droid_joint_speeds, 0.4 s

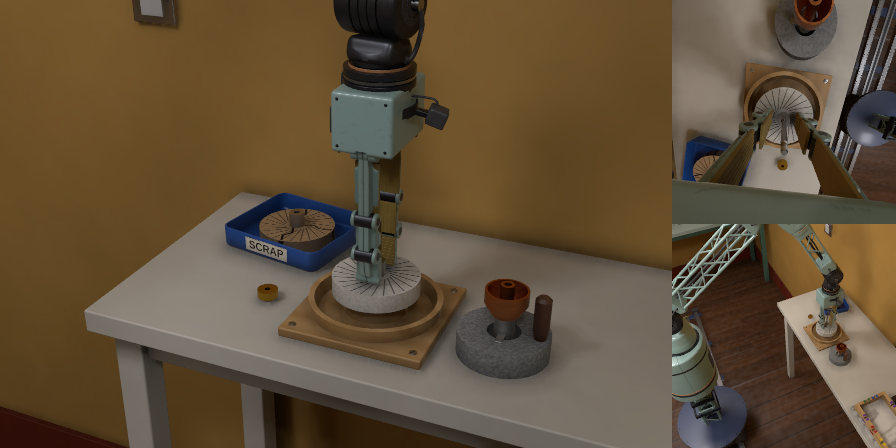R joints 9 46 103 0 32 -99, 800 -124 94, 0 0 -100, -100 0 0, 46. Torso joints 222. Camera -193 -515 661, 82 37 -44, 41 -91 -1

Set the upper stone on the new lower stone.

[0.00, -0.18, -0.04, 0.00, 0.22, 0.00, 0.57, 0.000]
